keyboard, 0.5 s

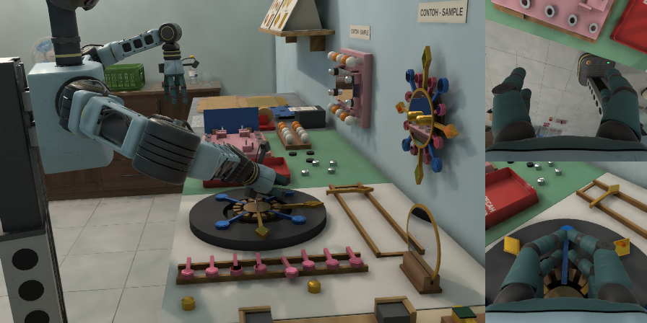R 74 433 1168, 53 55 65, 77 0 -63, 0, tips 19 -5 131, 19 8 131, -19 9 131, -19 -11 132. L -243 261 1649, 0 100 0, 34 0 -94, 112, tips 19 66 131, 19 -66 131, -19 -66 131, -19 66 131. Base. Camera 488, -1 29 96, 100 4 0

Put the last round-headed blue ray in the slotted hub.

R> a1 f1 z14 thumb 0 -13 1 index 0 10 1 middle 0 13 3 ring 0 -11 2
